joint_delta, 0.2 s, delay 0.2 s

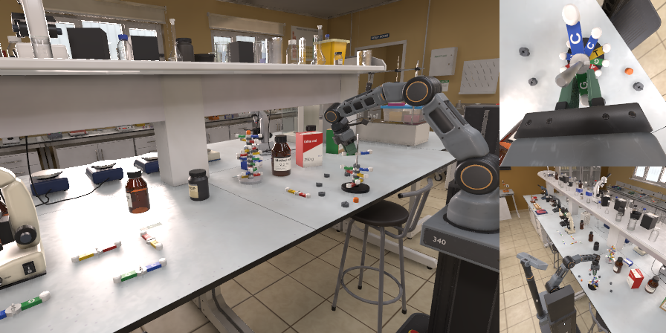R joints 87 30 80 -21 86 130, 17 -475 1086, -36 23 -90, 54 84 0, 17. Torso joints 521. Base. Camera 1141 218 1369, -60 -76 -26, -78 63 -5

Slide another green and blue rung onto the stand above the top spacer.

R501524538498440521484 B500500500
